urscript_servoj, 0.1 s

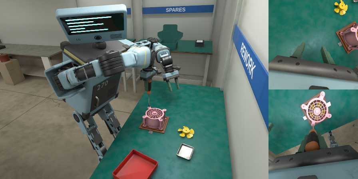R joints 134 -4 -99 97 -67 78 96, 344 104 227, -1 0 -100, 0 -100 0, 30. L joints 95 87 -85 132 -109 55 23, 418 339 126, 43 -22 -87, -46 -89 0, 55. Torso joints 449. Base. Camera 853 -707 751, -53 69 -49, 81 58 -6
servoj([2.3436, -0.0706, -1.7242, 1.6897, -1.1737, 1.3596, 1.6827]) # right
rq_move(186) # right
servoj([1.6548, 1.5185, -1.4827, 2.3069, -1.9052, 0.9545, 0.3949]) # left
rq_move(126) # left
set_torso([0.449])
set_base([0.000, 0.000, 0.0000])

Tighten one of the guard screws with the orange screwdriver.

servoj([2.3909, -0.0783, -1.7789, 1.6956, -1.1298, 1.2926, 2.1665]) # right
rq_move(255) # right
servoj([1.6560, 1.5185, -1.4819, 2.3058, -1.9033, 0.9549, 0.3934]) # left
set_base([0.000, 0.000, -0.0002])
